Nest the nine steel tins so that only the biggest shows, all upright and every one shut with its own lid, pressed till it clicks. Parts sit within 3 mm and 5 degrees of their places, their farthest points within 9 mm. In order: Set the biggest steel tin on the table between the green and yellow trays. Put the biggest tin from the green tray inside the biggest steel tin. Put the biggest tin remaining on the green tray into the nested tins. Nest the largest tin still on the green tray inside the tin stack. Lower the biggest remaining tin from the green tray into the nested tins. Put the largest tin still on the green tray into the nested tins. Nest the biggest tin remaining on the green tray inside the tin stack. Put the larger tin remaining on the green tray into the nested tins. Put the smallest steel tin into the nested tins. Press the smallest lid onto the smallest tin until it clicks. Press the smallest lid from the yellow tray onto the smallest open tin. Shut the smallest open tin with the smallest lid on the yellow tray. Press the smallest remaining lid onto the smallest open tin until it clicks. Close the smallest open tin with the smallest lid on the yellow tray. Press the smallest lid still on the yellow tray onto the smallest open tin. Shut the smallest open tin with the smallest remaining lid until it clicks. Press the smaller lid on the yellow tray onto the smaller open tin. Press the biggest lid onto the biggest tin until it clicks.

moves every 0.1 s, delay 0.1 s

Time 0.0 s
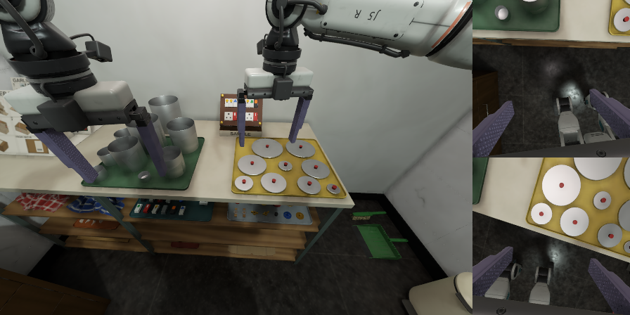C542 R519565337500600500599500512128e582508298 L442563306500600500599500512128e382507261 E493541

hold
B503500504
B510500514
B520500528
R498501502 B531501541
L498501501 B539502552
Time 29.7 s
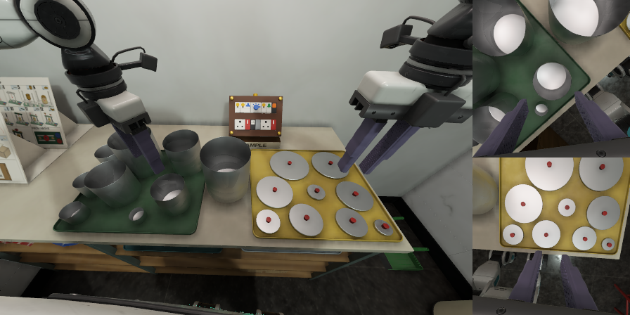C546 R557564301500600500599500490032e617509257 L442574318500600500581500441087e381506274 E506546

L467507536501486500500e499504502
L467507537501485500500
L468507537501485501500
L468507537501485501500e504511511
L468506536501486501500
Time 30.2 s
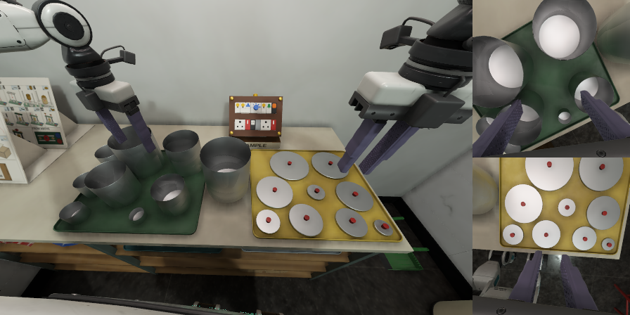C546 R557564301500600500599500490032e617509257 L422579340500600499595500468098e381511278 E506546

L468507536501487500500
L470507535501489500500
L473508532501491501500
L481510523501494501500
L489511514
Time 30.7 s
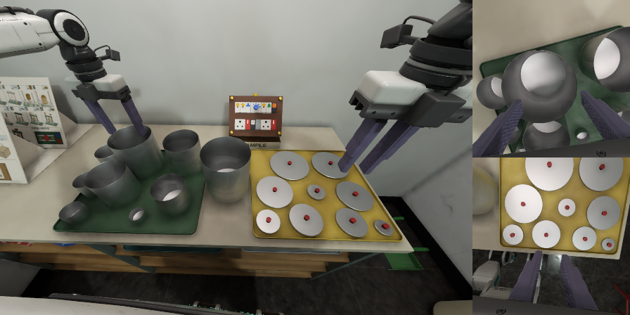C546 R557564301500600500599500490032e617509257 L407582357501600499599499487098e386514285 E506546

L495506507
hold
hold
hold
L501505499
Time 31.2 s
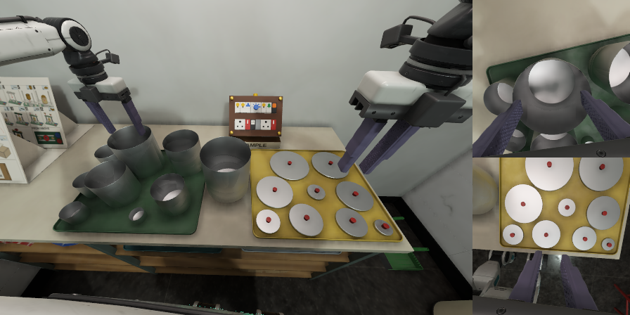C546 R557564301500600500599500490032e617509257 L404585361500600500599500489098e388516287 E506546

L502510498
L501514498
L500515500500499500518
L500510500
L501505500
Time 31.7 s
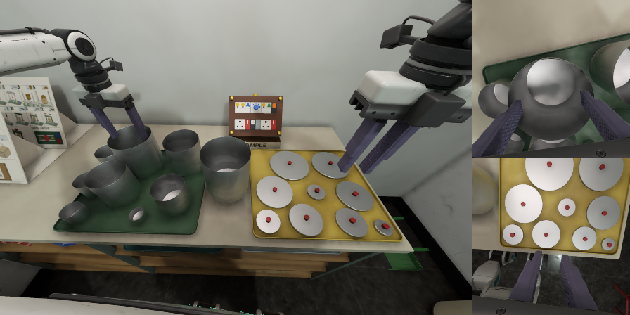C546 R557564301500600500599500490032e617509257 L404590360500600500600500490098e387518287 E506546

hold
hold
L500500500
hold
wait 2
L500491500e502494500
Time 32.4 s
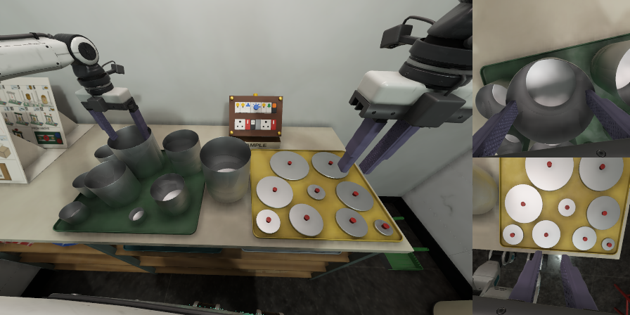C546 R557564301500600500599500490032e617509257 L404592360500600500600500490115e386519287 E506546

L500479500e504488500
L501464501
L500455500
L500450500
L500449500
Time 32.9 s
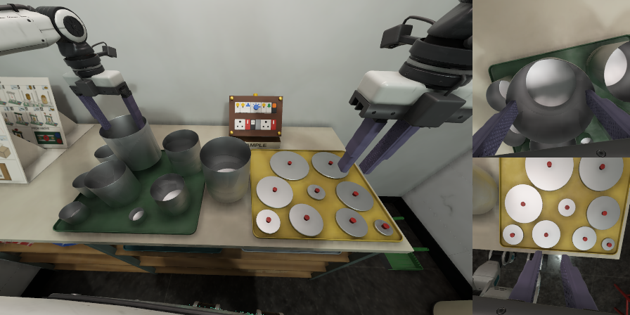C546 R557564301500600500599500490032e617509257 L404575360500600500600500490115e389512287 E506546

L502450499e514480502
L505454499e516480502
L512465497
L521478494
L533487491
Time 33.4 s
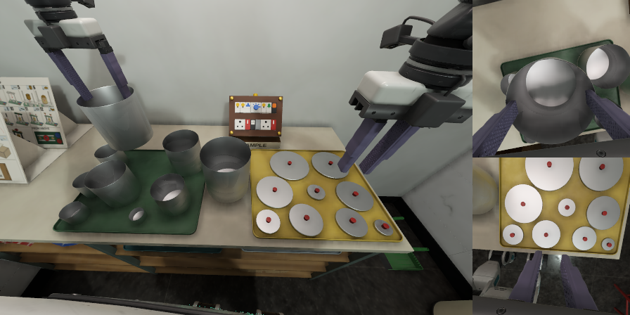C546 R557564301500600500599500490032e617509257 L408552359500600500600500490115e396503287 E506546

L543492488
L548495487e508490499
L549495487e511489500
L549496486e513490502
L550495486e515491503
